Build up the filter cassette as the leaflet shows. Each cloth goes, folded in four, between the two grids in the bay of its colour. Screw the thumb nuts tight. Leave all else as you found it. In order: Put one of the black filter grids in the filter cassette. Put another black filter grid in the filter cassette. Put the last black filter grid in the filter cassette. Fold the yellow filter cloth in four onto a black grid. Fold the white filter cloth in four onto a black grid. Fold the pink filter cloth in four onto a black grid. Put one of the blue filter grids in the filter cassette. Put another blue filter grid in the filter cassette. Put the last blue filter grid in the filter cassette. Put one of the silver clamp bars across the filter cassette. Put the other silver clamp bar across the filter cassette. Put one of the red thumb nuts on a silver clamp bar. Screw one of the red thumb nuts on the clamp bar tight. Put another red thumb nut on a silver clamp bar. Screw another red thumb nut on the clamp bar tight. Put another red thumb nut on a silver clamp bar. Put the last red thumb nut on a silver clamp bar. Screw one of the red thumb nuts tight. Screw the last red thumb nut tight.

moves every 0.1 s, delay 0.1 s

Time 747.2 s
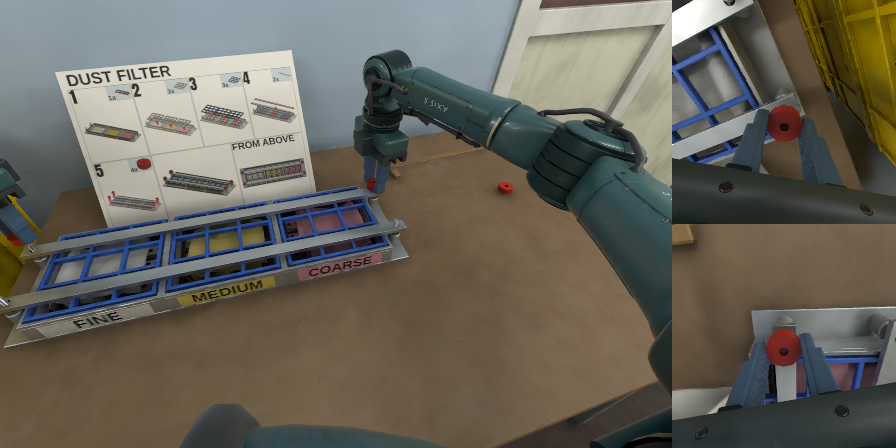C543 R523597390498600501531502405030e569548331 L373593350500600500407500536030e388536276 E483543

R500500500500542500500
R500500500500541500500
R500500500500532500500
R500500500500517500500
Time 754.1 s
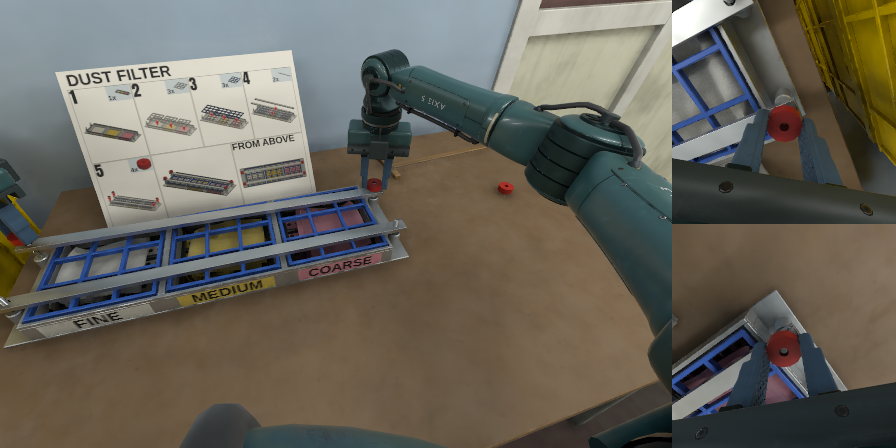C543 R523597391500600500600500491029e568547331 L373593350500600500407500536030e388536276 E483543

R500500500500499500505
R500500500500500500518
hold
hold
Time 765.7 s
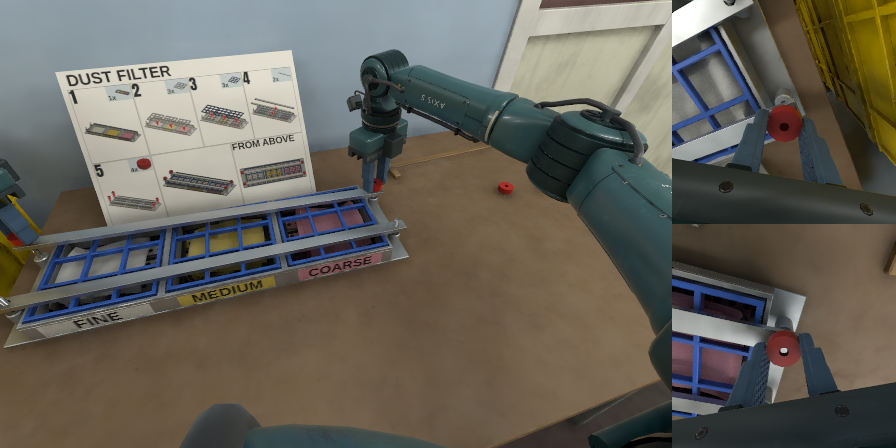C543 R523597390501600500575500566029e568546332 L373593350500600500407500536029e388536276 E483543

R500500500500512500500
R500500500500512500500
R500500500500512500500
R500500500500512500500
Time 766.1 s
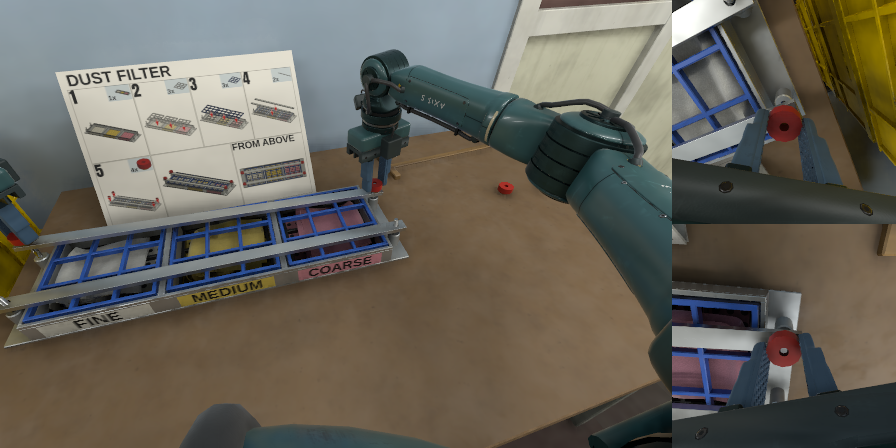C543 R523597390500600500586500551029e568546332 L373593350500600500407500536029e388536276 E483543

R500500500500511500500
R500500500500511500500
R500500500500509500500
R500500500500507500500
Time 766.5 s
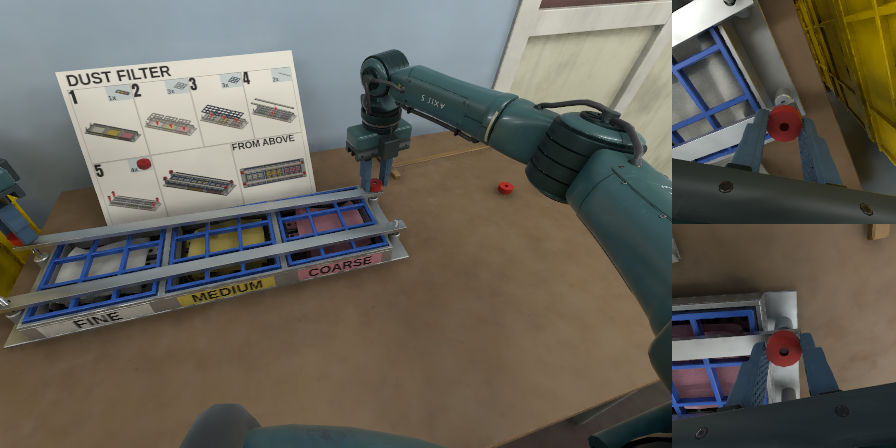C543 R523597390500600500592500539031e568546332 L373593350500600500407500536029e388536276 E483543

R500500500500505500500
R500500500500505500500
R500500500500499500500
hold
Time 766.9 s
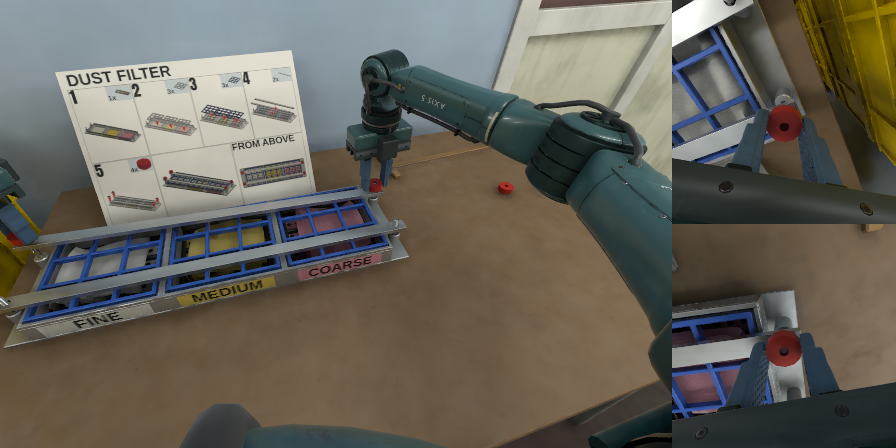C543 R523597390500600500594500535031e568546331 L373593350500600500407500536029e388536276 E483543

hold
hold
hold
R500500500500500500516
hold
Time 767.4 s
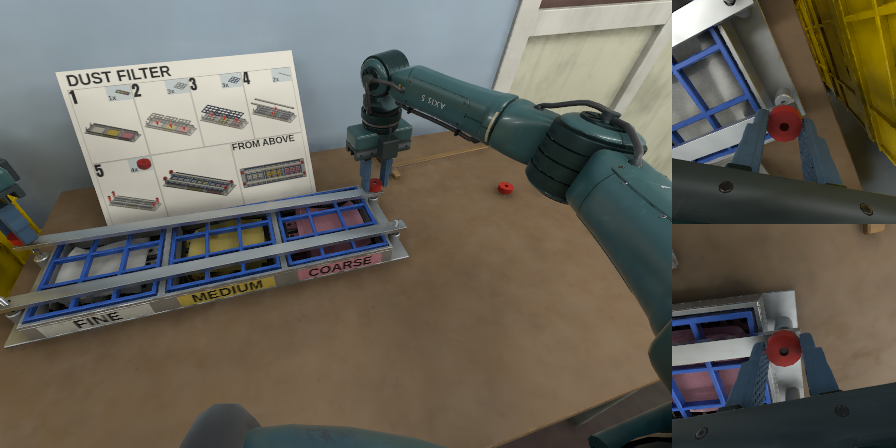C543 R523597390500600500593500536037e568546332 L373593350500600500407500536029e388536276 E483543

hold
hold
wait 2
R500500500500486500500
R500500500500462500500
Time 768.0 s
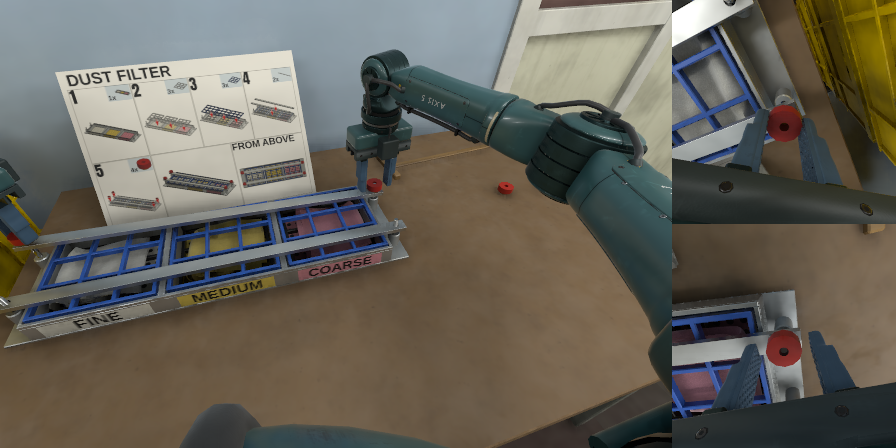C543 R523597390500600500592500538047e568546331 L373593350500600500407500536029e388536276 E483543

R500500500500458500500
R500500500500476500500
hold
hold
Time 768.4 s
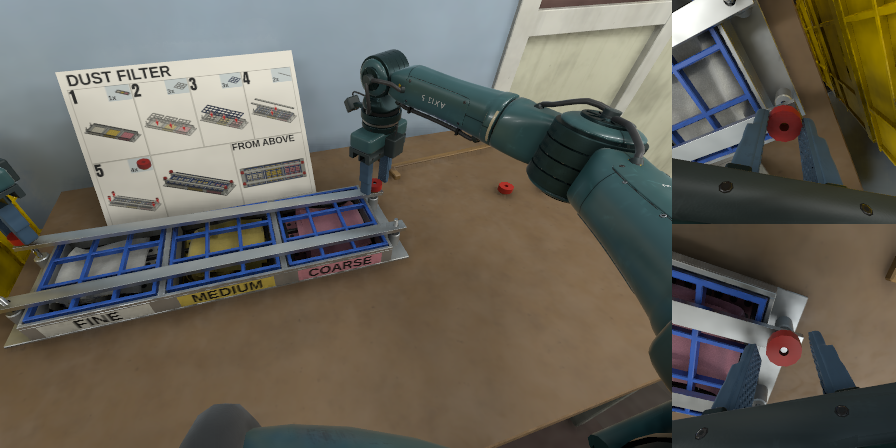C543 R523597390501600500567500574047e569546332 L373593350500600500407500536029e388536276 E483543

hold
hold
R499500501500500500460
R499500501500500500460
R500500500500500500460
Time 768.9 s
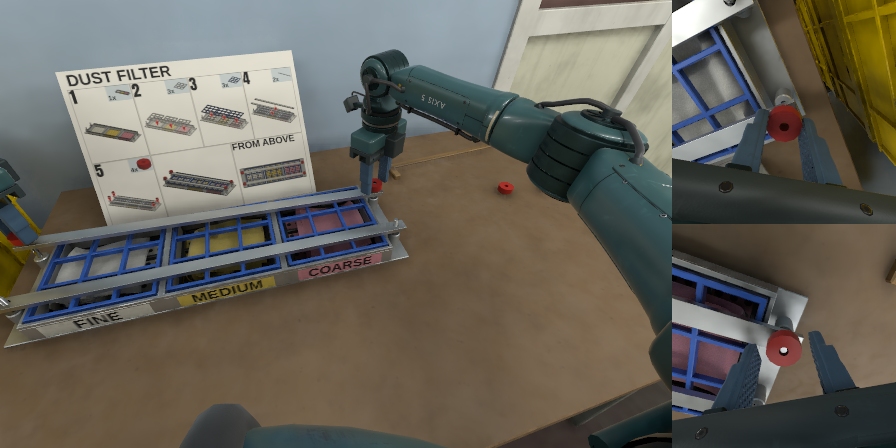C543 R523597391500600500567500574040e568546332 L373593350500600500407500536029e388536276 E483543

R500500500500500500465
hold
hold
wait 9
R500500500500503500500
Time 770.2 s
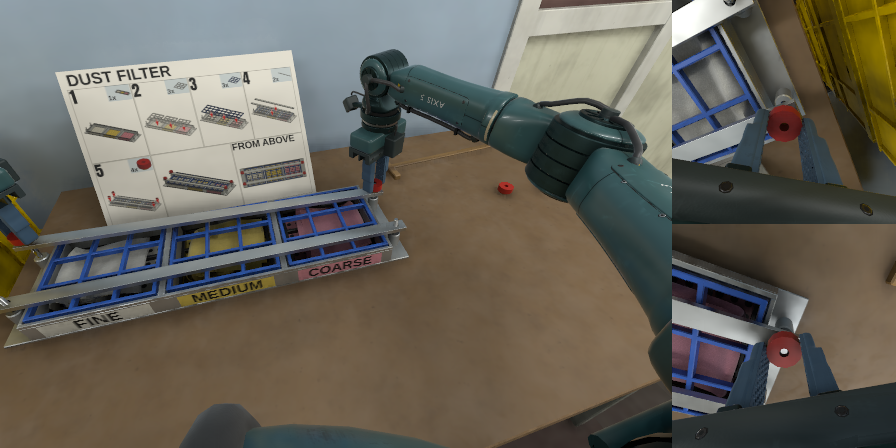C543 R523597391500600500567500574030e568546332 L373593350500600500407500536029e388536276 E483543

R500500500500507500500
R500500500500510500500
R500500500500512500500
R500500500500512500500
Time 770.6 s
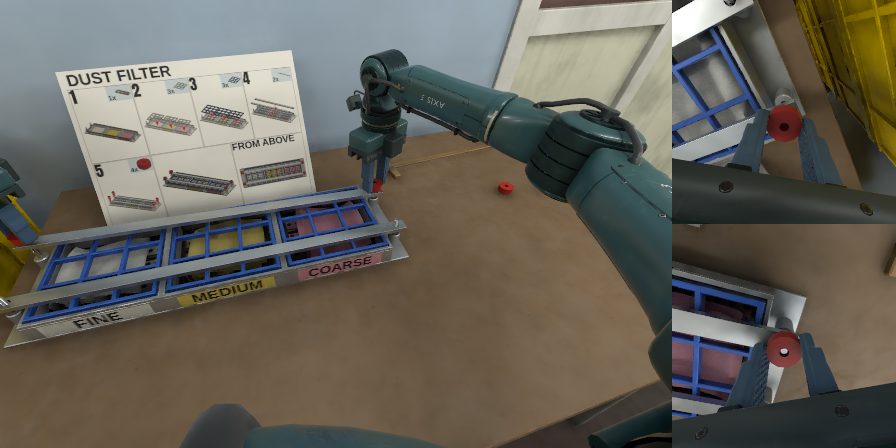C543 R523597391500600500576500565030e568546332 L373593350500600500407500536029e388536276 E483543

R500500500500511500500
R500500500500511500500
R500500500500511500500
R500500500500513500500
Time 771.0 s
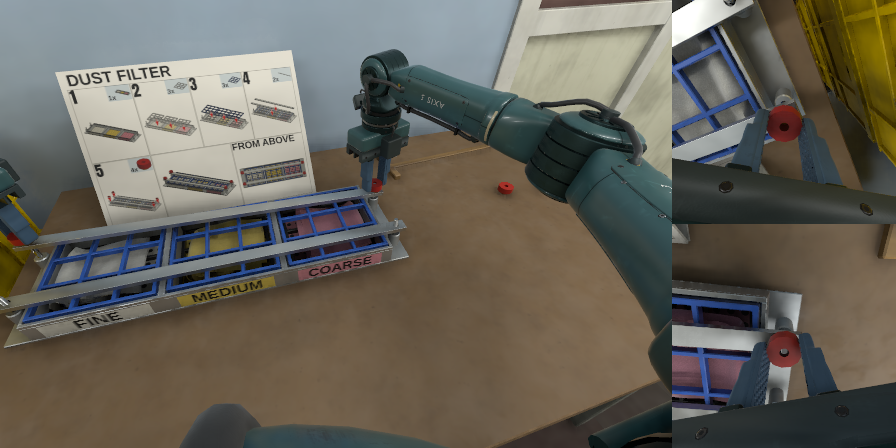C543 R523597391500600500585500553029e568546332 L373593350500600500407500536029e388536276 E483543

R500500500500499500500
hold
hold
hold
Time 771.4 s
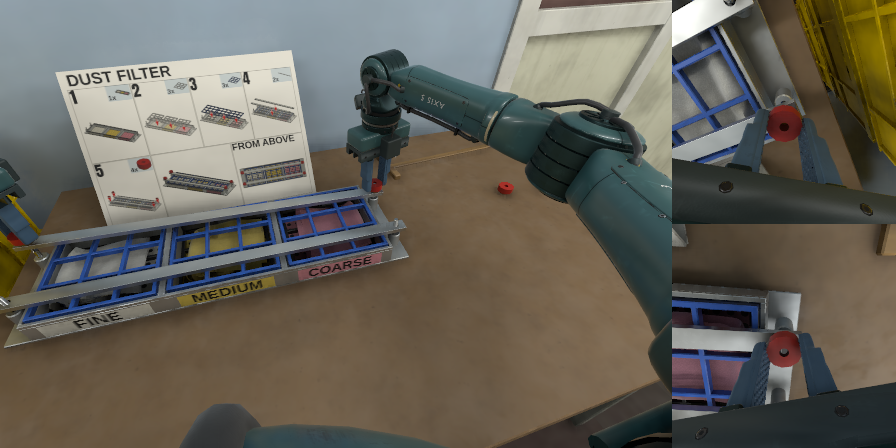C543 R523597391500600500584500554029e568546332 L373593350500600500407500536029e388536276 E483543

hold
R500500500500500500518
hold
hold
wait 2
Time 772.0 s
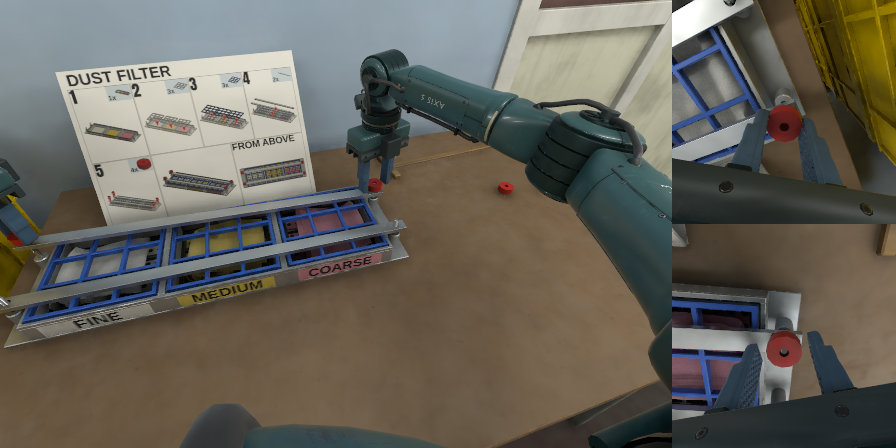C543 R523597391500600500584500554047e568546332 L373593350500600500407500536029e388536276 E483543

hold
R500500500500520500497
R500500500500540500500
R500500500500549500500
R500500500500549500500
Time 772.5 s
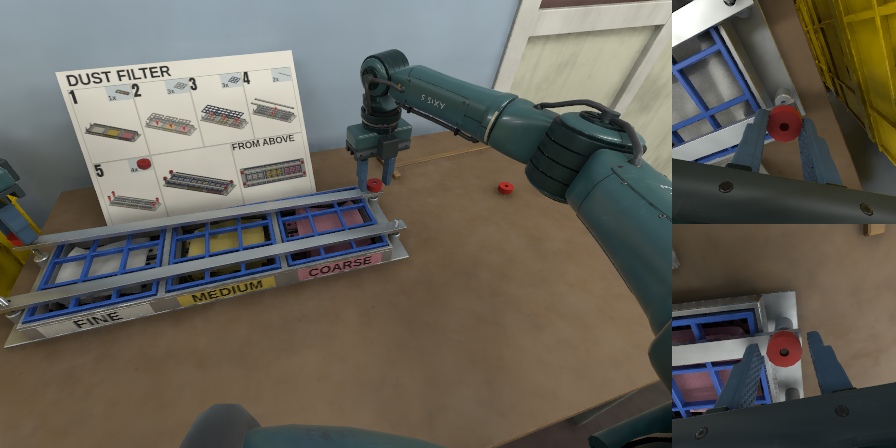C543 R523597391500600500598500520044e568546332 L373593350500600500407500536029e388536276 E483543

R500500500500550499500
R500500500500550499500
R499500500500549500500
R500500500500550500500
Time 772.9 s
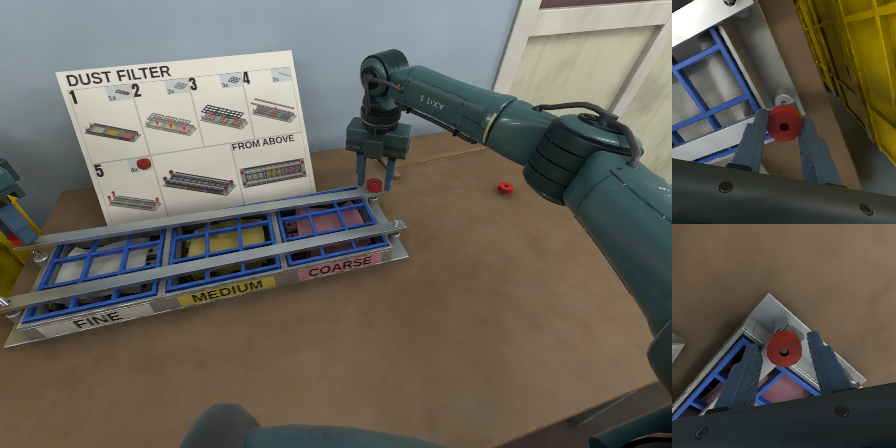C543 R523597391501600500587499451044e568547331 L373593350500600500407500536029e388536276 E483543

R500500500500550500500
R500501500500550500500
R500501500500550500500
R500500500500546499500
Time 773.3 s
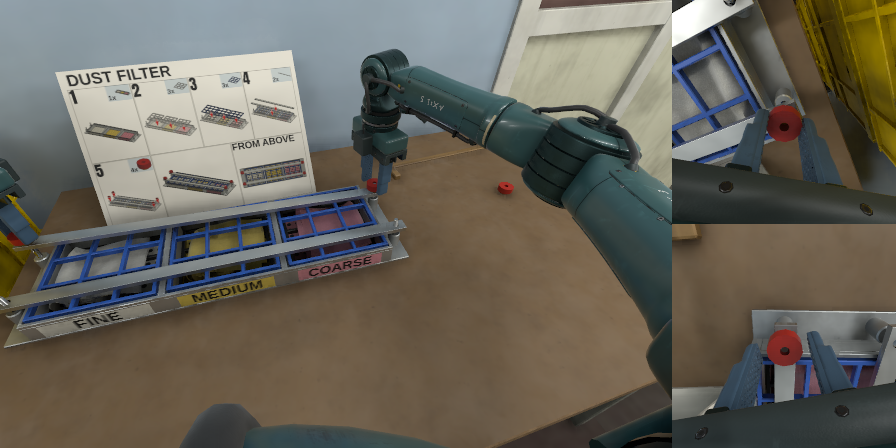C543 R523597391500600500532500405044e568548331 L373593350500600500407500536029e388536276 E483543

R500499500500529499500
R500500500500511500500
hold
R500500500500500500500
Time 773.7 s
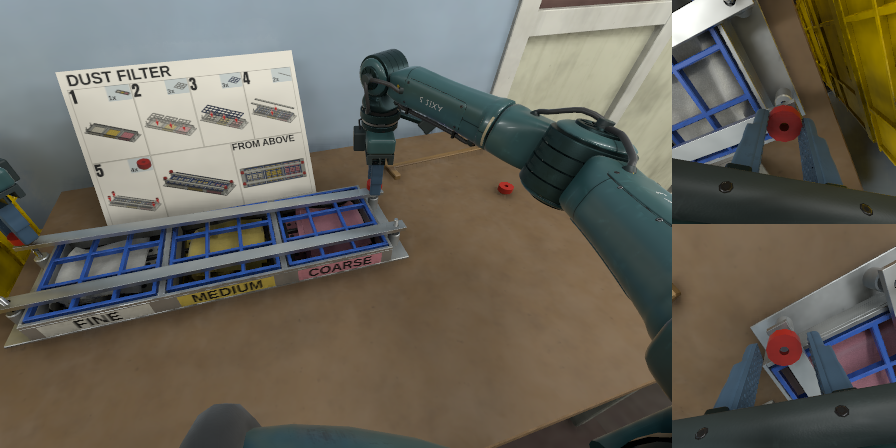C543 R523597391500600500497500400044e568548331 L373593350500600500407500536029e388536276 E483543

hold
R500500500500500500471
hold
hold
hold
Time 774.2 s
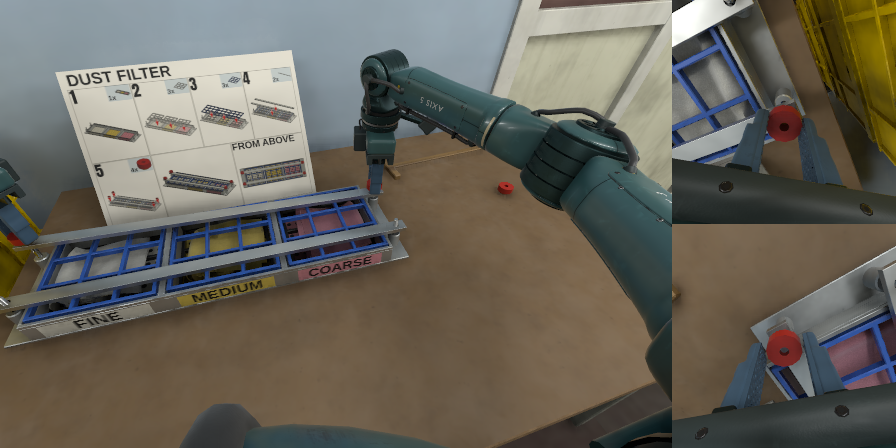C543 R523597391500600500497500400031e568548331 L373593350500600500407500536029e388536276 E483543

hold
hold
R500500501500489500500
R500500501500478500500
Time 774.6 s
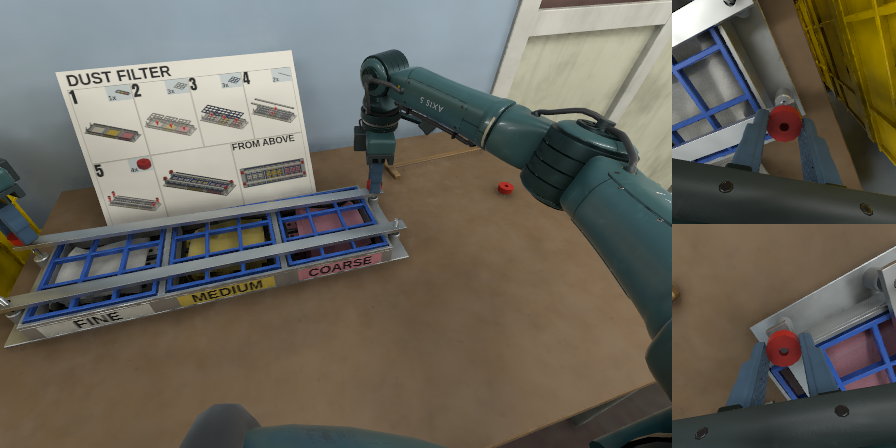C543 R523597391500600499502499400030e568548331 L373593350500600500407500536029e388536276 E483543

R500500501500472500500
R500500501500471500500
R500500501500472500500
R500500501500472500500
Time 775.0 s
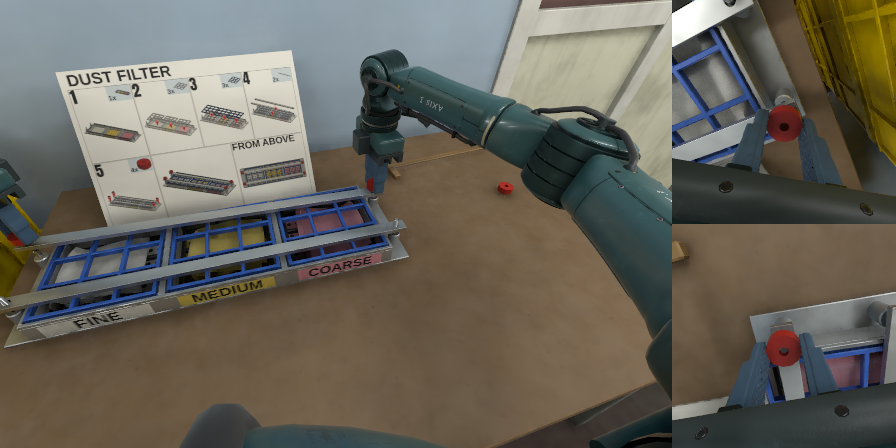C543 R523597391500600500541499409030e568548331 L373593350500600500407500536029e388536276 E483543

R500500501500472500500
R500500501500471500500
R500500501500471500500
R500500501500472500500
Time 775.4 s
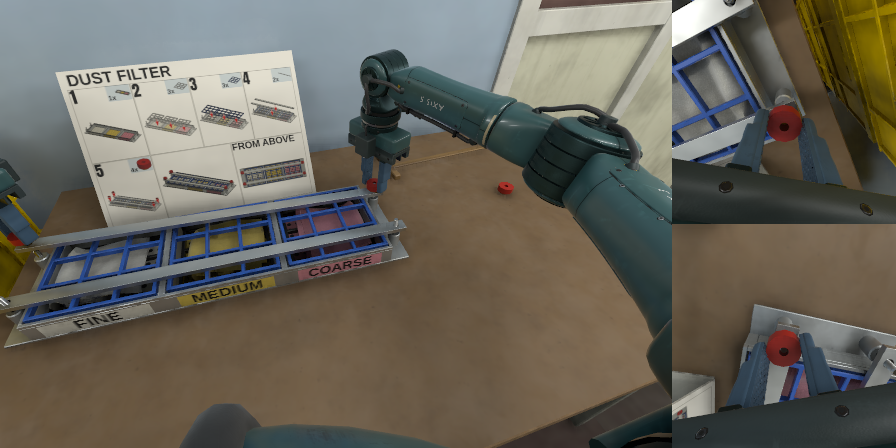C543 R523597391501600500573499432030e568547331 L373593350500600500407500536029e388536276 E483543

R500500501500472500500
R500500501500472500500
R500500501500472500500
R500500501500472500500
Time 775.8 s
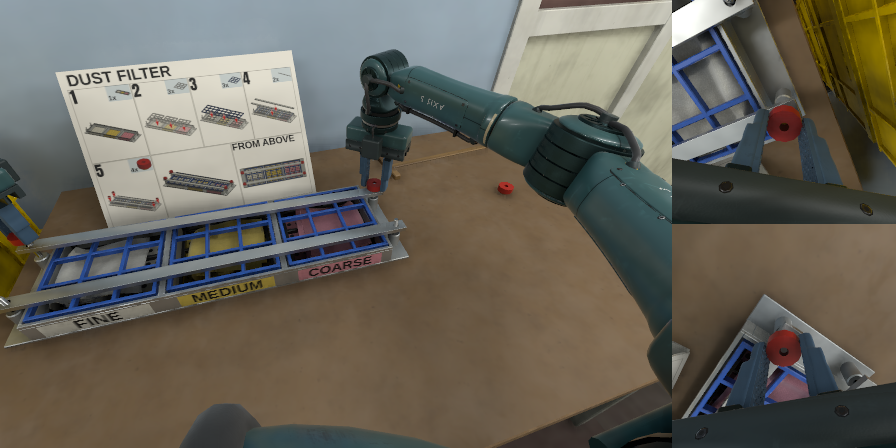C543 R523597390501600500594499465030e568547332 L373593350500600500407500536029e388536276 E483543

R500500501500471500500
R500500501500471501500
R500500501500472501500
R499500501500472500500
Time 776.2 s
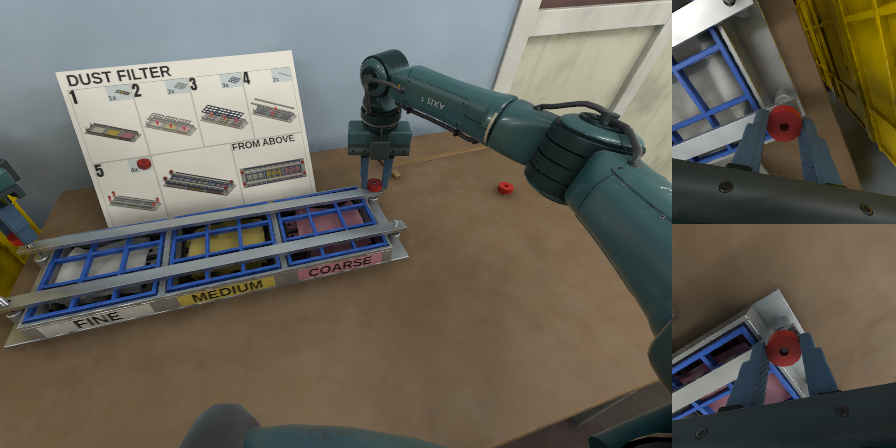C543 R523597390501600500600499505030e568546332 L373593350500600500407500536029e389536276 E483543

R499500501500472500500
R499500501500471501500
R499500501500471501500
R499500501500473501500
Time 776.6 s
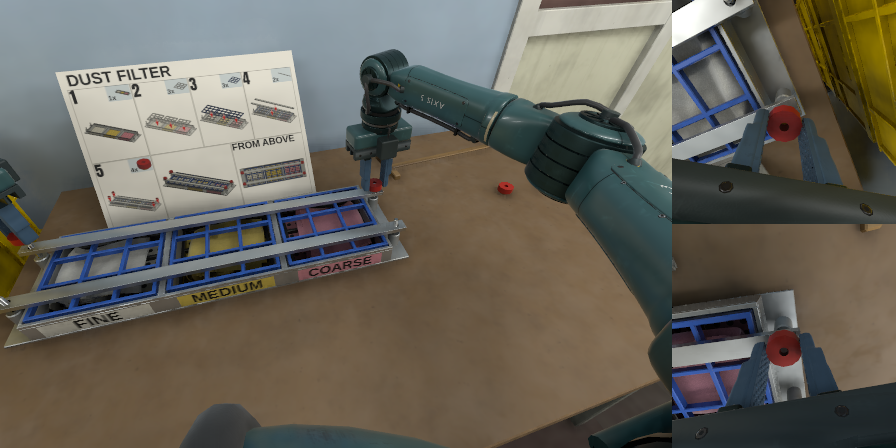C543 R523597391501600500590499544030e568546332 L373593350500600500407500536029e388536276 E483543

R499500501500483501500
hold
hold
R499500501500488501500
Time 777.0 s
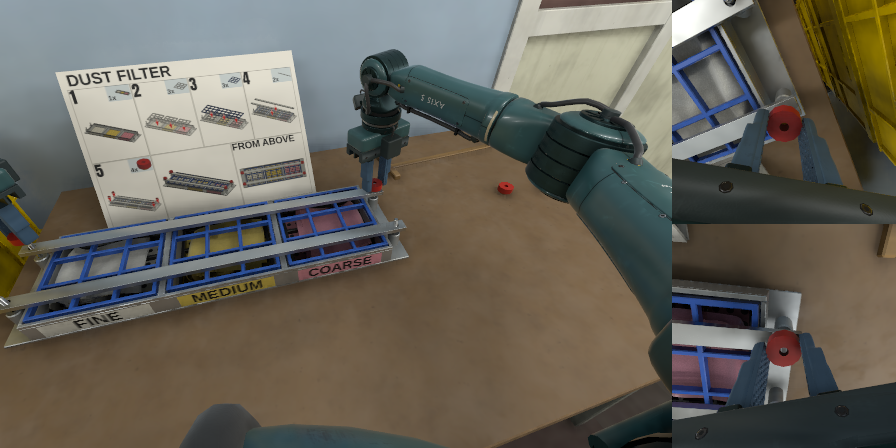C543 R523597391501600500583499556030e568546332 L373593350500600500407500536029e388536276 E483543

R499500501500478501500
R499500501500473501500
R499500500500473501500
R499500500500473500500
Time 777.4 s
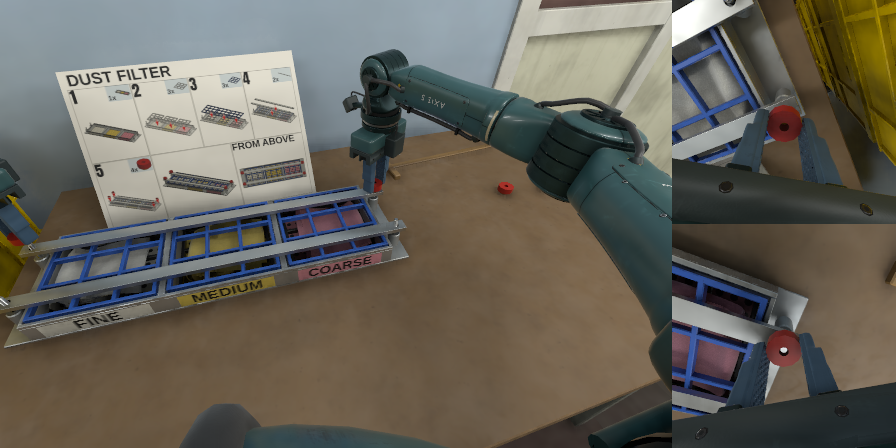C543 R523597391501600500559499581030e569545332 L373593350500600500407500536029e388536276 E483543

R499500500499473500500
R499500500499473500500
R499500500500473501500
R499500500500473501500
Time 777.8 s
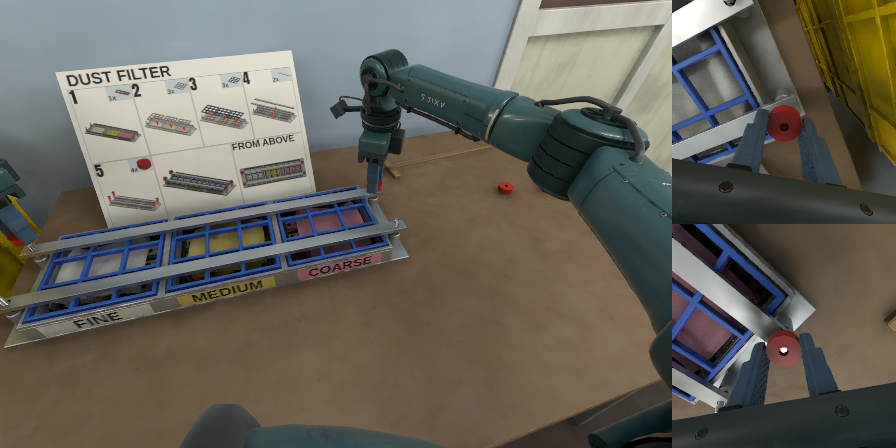C543 R523597391501600500524500597030e569545332 L373593350500600500407500536029e388536276 E483543

R499500500499473500500
R499500500499473500500
R499500500500473500500
R499500500500473500500
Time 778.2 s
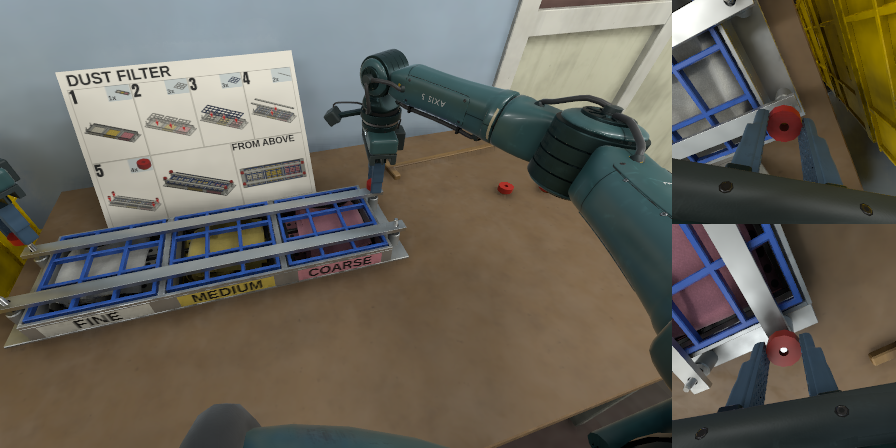C543 R523597391501600500490500600030e568545332 L373593350500600500407500536029e388536276 E483543

R499500500499475500500
R499500500499484500500
hold
hold
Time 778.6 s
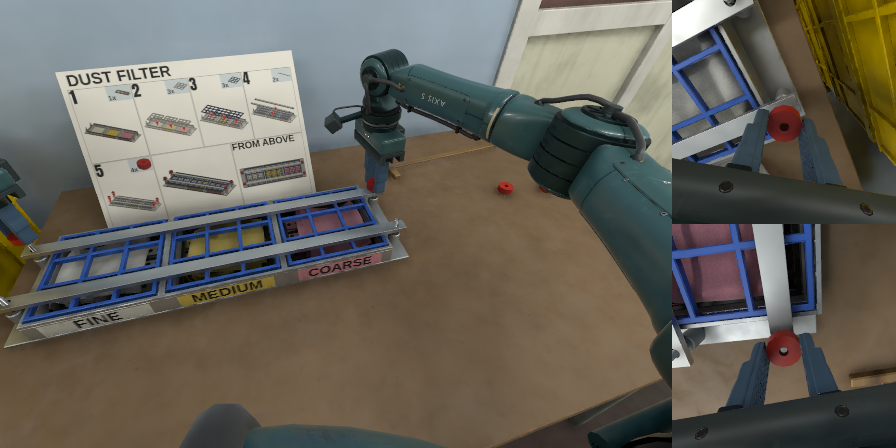C543 R523597391501600500462500593030e568545332 L373593350500600500407500536029e388536276 E483543

R499500500500500500500
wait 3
L500501500
L500502500
L500503500
L500504500
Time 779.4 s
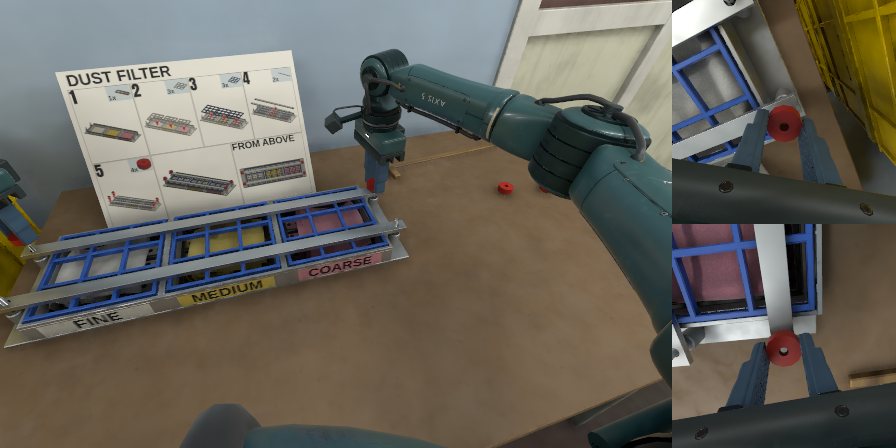C543 R523597391501600500462500593030e568545332 L373594350500600500407500536029e388536276 E483543

L500504500
L500503500
L500503500
L500503500
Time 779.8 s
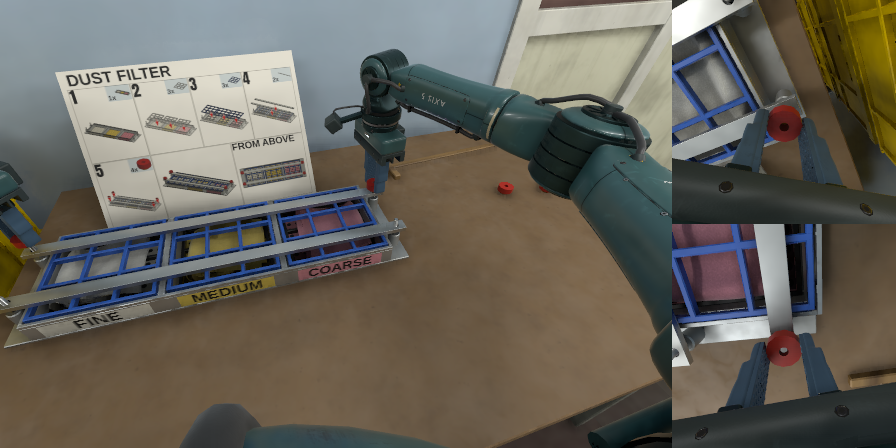C543 R523597391501600500462500593030e568545332 L374595350500600500407500536029e388537276 E483543

L500503500
L500503500
L500503500
L500503500
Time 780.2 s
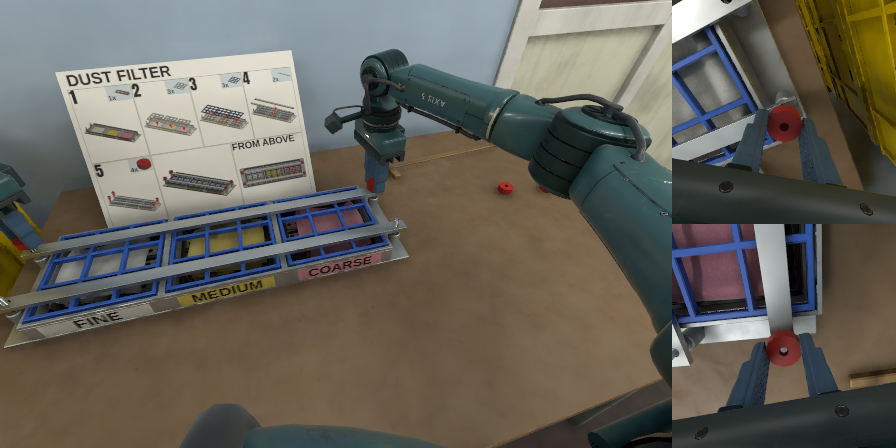C543 R523597391501600500462500593030e568545332 L374597350500600500407500536029e388537276 E483543

L500503500
L500503500
hold
R500500500 L500500500
hold
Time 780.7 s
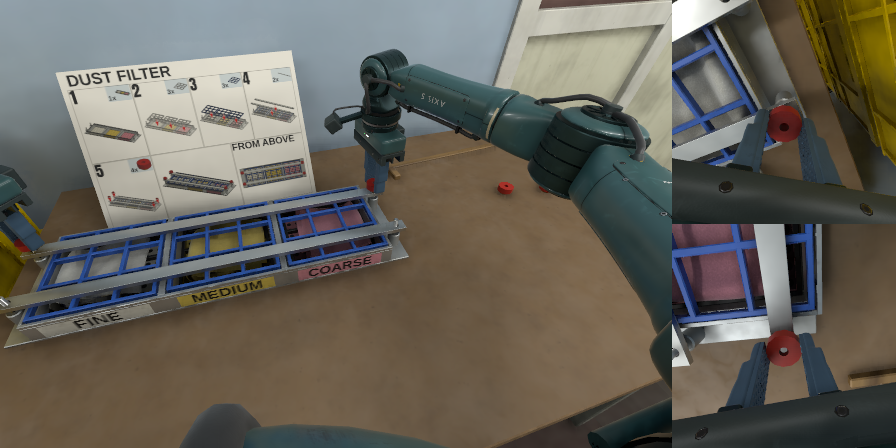C543 R523597391501600500462500593030e568545332 L373597350500600500407500536029e389537277 E483543

hold
hold
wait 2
L500500500500503500500
L500501500500516499500
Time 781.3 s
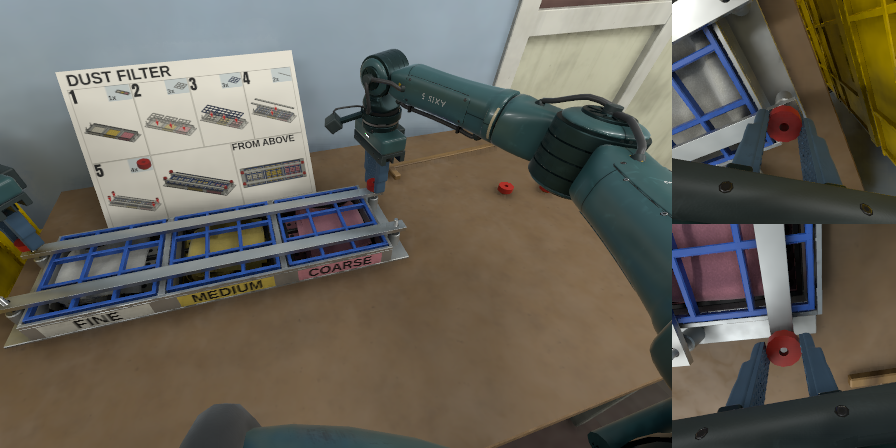C543 R523597391501600500462500593030e569545332 L374597350500600500407500538029e389537276 E483543

L500502500501530499500
L500503500501536500500
L500503500501537500500
L500503500500537500500
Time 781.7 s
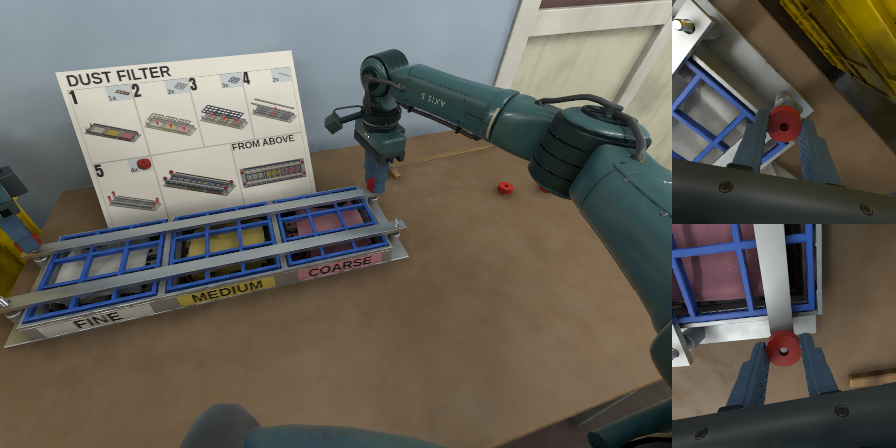C543 R523597391501600500462500593030e568545332 L374597350500600500435500576029e388538276 E483543

L500503500500538500500
L500503500501538499500
L500502500501537499500
L500502500501537500500
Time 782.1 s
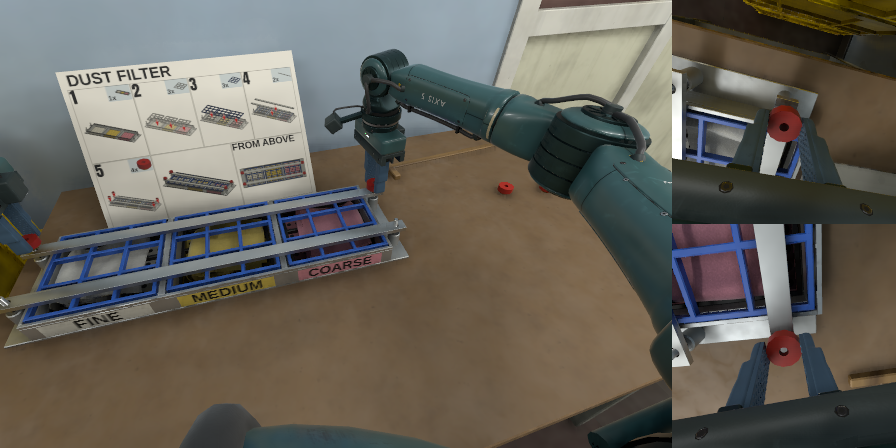C543 R523597391501600500462500593030e568545332 L374597350500600500483500599029e388538276 E483543

L500503500501537500500
L500503500501538500500
L500503499501538500500
L500502499501537499500
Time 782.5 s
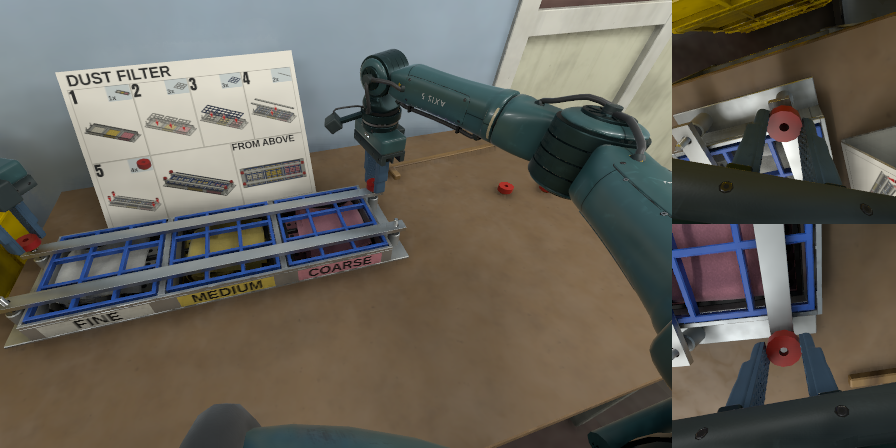C543 R523597391501600500462500593030e568545332 L374597349499600500536500593029e388538276 E483543

L500503500501537499500
L500503500501537499500
L499503500501538499500
L499503499501538499500
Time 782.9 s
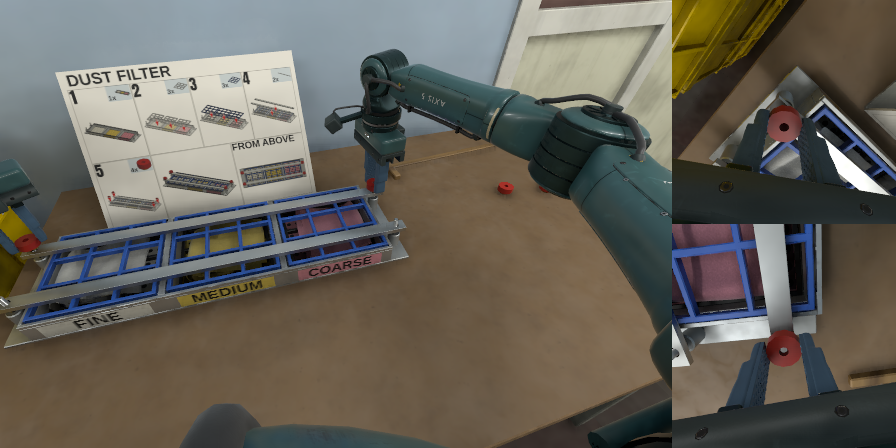C543 R523597391501600500462500593030e568545332 L374597349500600500579501561029e388538276 E483543

L499502499501537499500
L499503499501537499500
L499503500500534499500
L499503500500521499500
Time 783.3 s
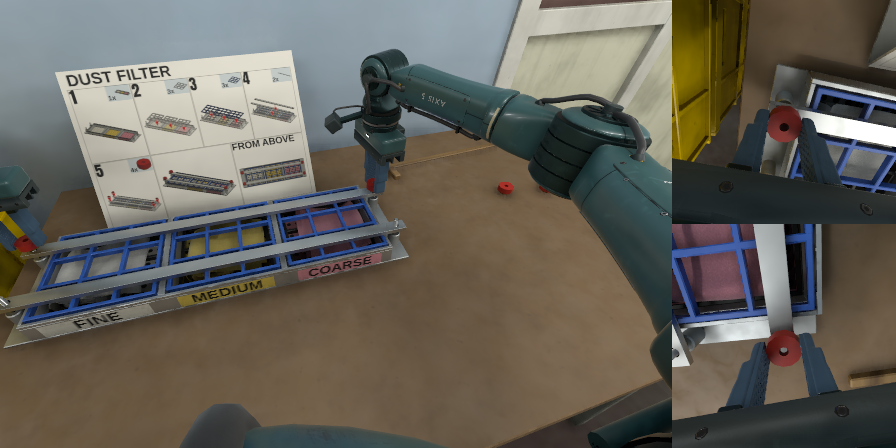C543 R523597391500600500462500593030e568545332 L373597349500600500599501514029e388539276 E483543

hold
hold
hold
hold
L499502499500504500500
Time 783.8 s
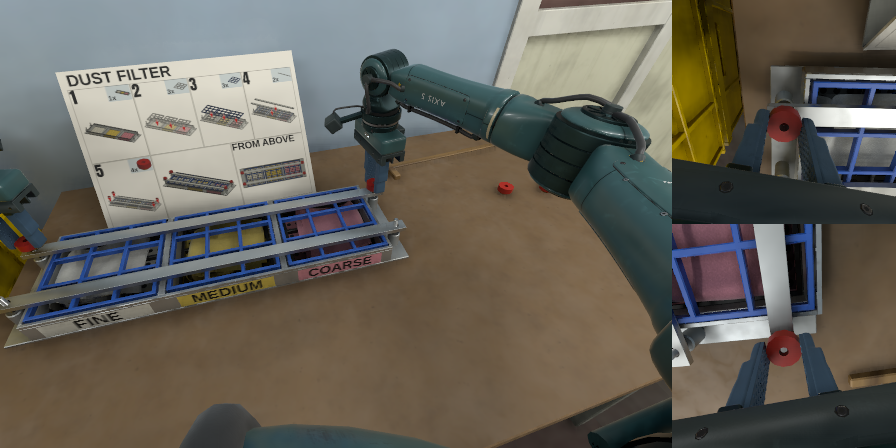C543 R523597391501600500462500593030e568545332 L373597349500600500600500507029e388539276 E483543

L499502499500517499500
L500503500500531499500
L500503500501538499500
L500503499501540499500
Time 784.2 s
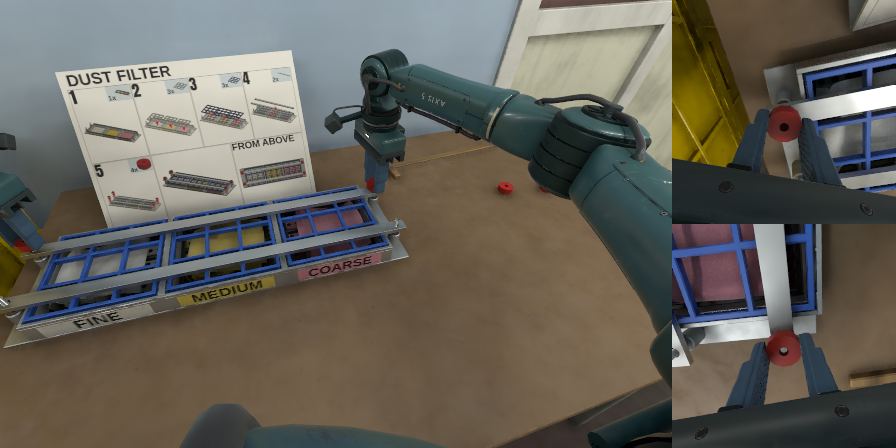C543 R523597391501600500463500593030e568545332 L373597349500600500595500470029e388539276 E483543

L500502499500540499500
L500503500500540500500
L500503500500540500500
L500503500500540499500
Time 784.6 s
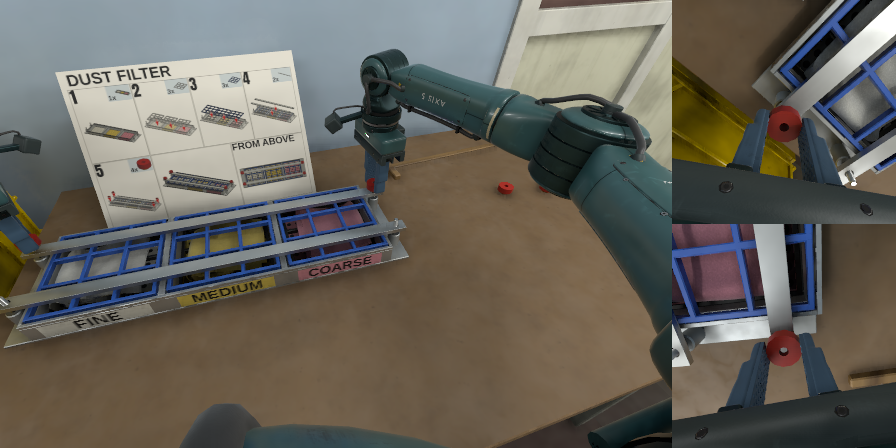C543 R523597391501600500463500593030e568545332 L373597349500600500563500423029e388539276 E483543

L500502500500540499500
L500502499500540500500
L500503499501540500500
L500503500500540499500
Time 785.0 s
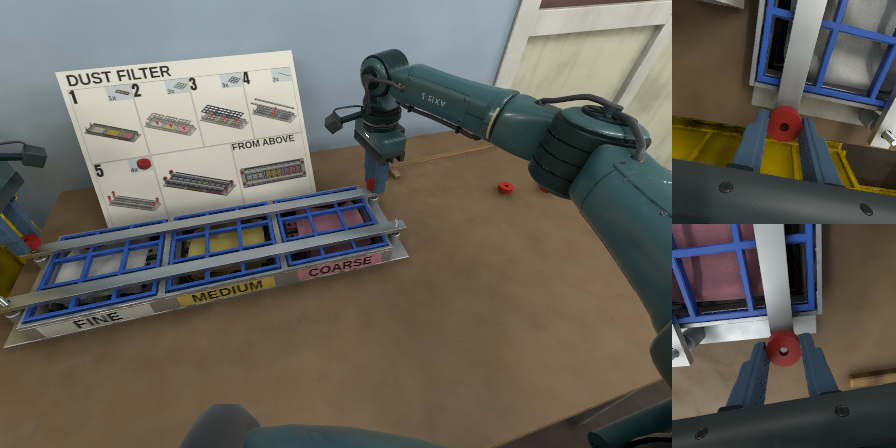C543 R523597390501600500463500593030e569545332 L373597349500600500511500401029e388539276 E483543

L500503500500540499500
L500503500500540500500
L500502499500540500500
L500503499500540499500
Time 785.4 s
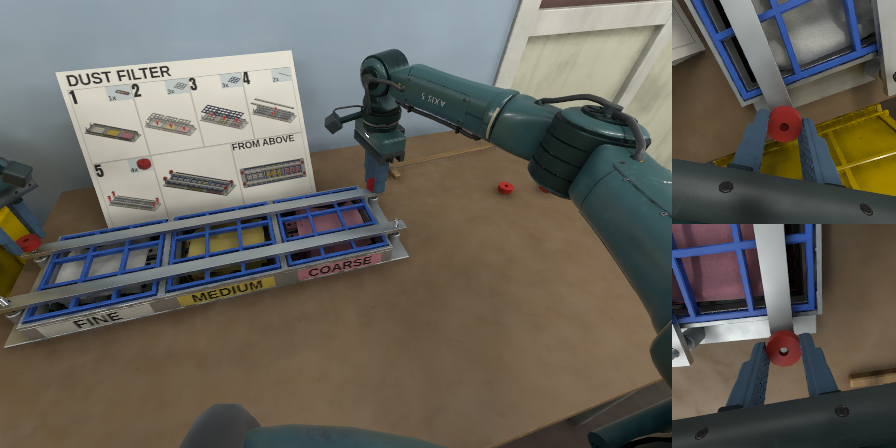C543 R523597391501600500463500593030e568545332 L373597350500600500455500411029e388539276 E483543

L500503499500540499500
L500503500501536500500
L500503499501522499500
L500503499500508499500
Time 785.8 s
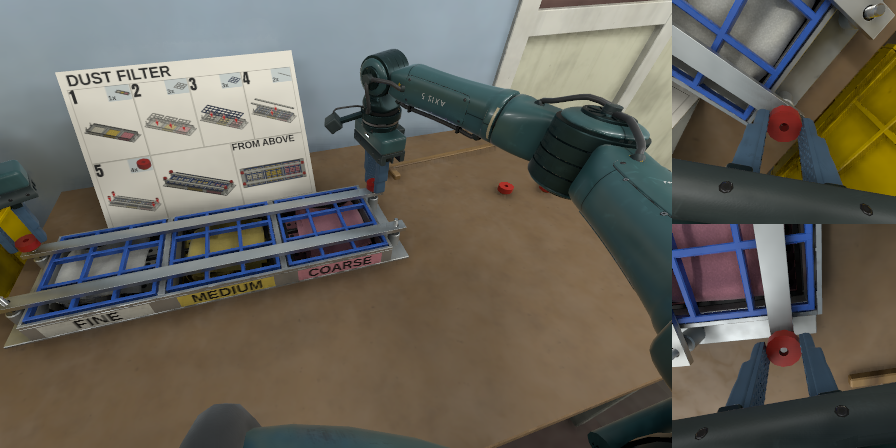C543 R523597391501600500463500593030e568545332 L373597350500600500419500441029e388540276 E483543

hold
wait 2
L500501499500500500513
L500500499
hold
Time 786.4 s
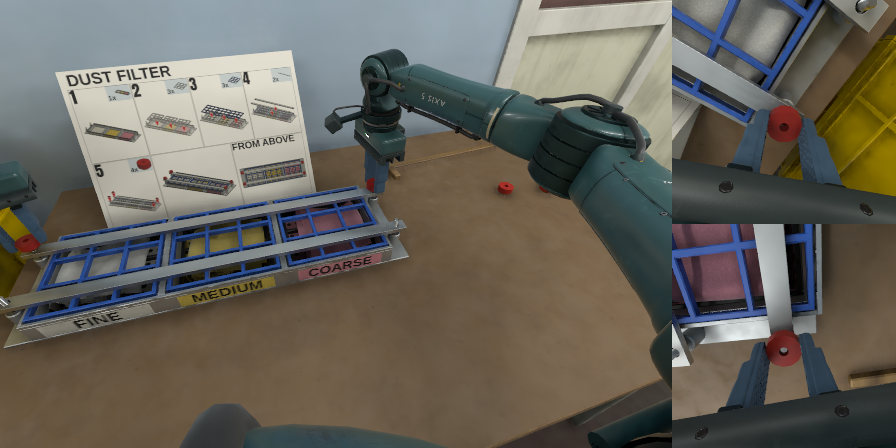C543 R523597391501600500463500593030e569545332 L373598349499600500418499443037e388540276 E483543

hold
hold
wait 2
L500500500500478500500
L500500500500455500500
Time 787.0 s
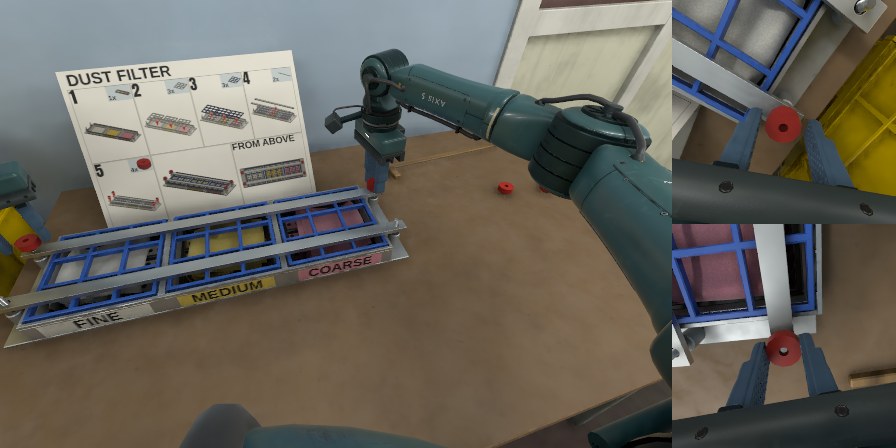C543 R523597391501600500463500593030e569545332 L373597349500600500420500440042e388539276 E483543

L500500500499445500500
L500500500499444499500
L501500500500444500500
L500500499500444500500
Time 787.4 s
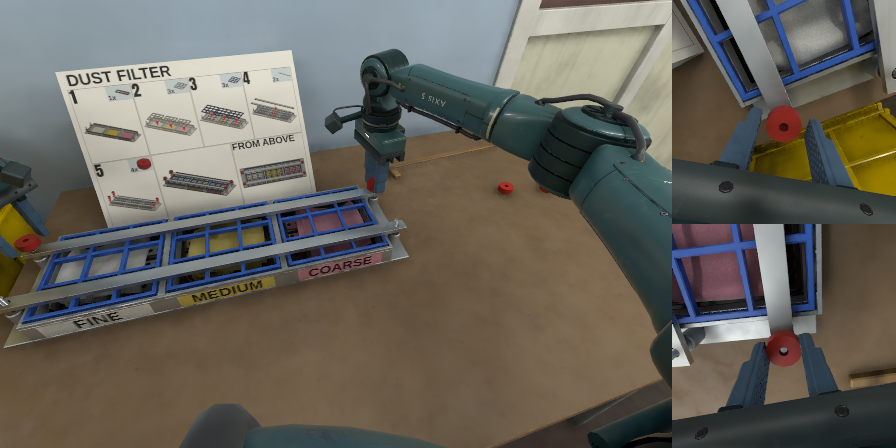C543 R523597391501600500463500593030e568545332 L374597349500600500486500401042e388540276 E483543

L500500499500444500500
L500500500499444500500
L500500500499444500500
L501500500500444500500
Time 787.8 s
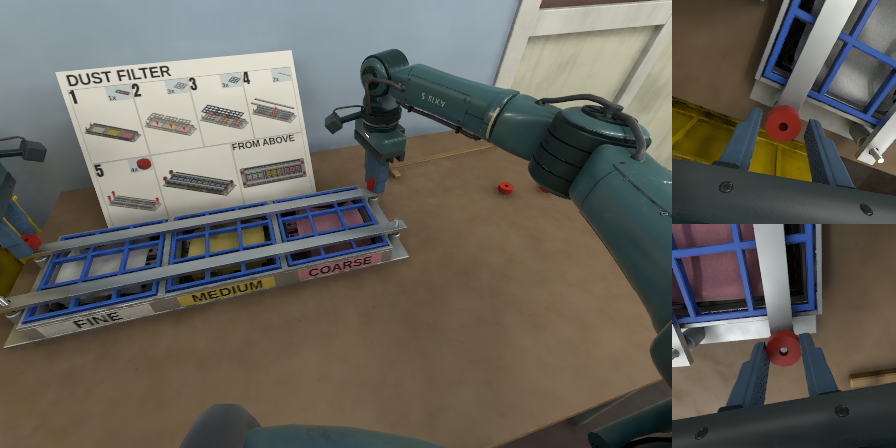C543 R523597391501600500463500593030e569545332 L374597349500600500562500422042e388540276 E483543

L500500500500444500500
L500500500499444500500
L500500500499444500500
L500500500500444500500
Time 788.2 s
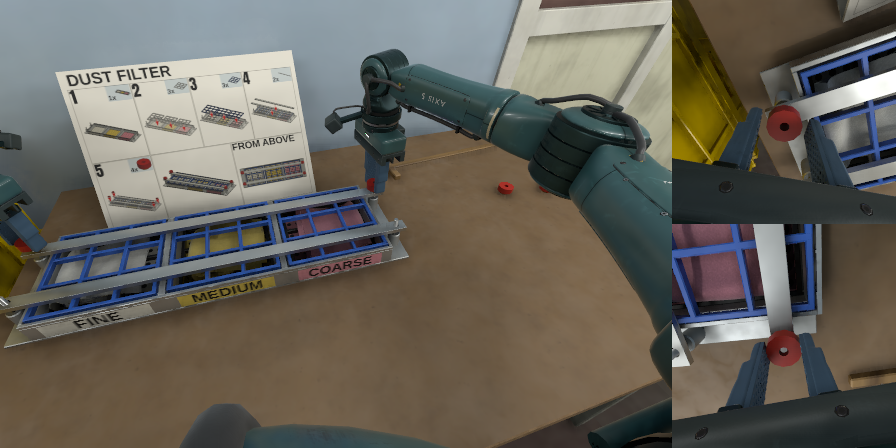C543 R523597391501600500463500593030e569545332 L374597349500600500598500481042e388540276 E483543

L500500500500444500500
L500500500499444500500
L500500500499444500500
L500500500499444500500
